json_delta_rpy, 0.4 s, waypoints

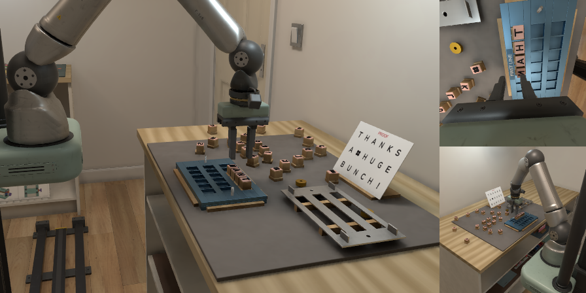R 497 -236 74, -1 0 -100, -100 1 1, 31. Base. Camera 140 -1156 411, 30 90 -31, 95 -30 3

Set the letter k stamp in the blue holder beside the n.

{"arm": {"position": {"x": 130.4, "y": 23.6, "z": -4.5}, "rotation": {"roll": 0.3, "pitch": -0.5, "yaw": -5.9}, "grip": 0.31}, "base": {"forward": 0.0, "left": 0.1, "turn_left": 0.0}}
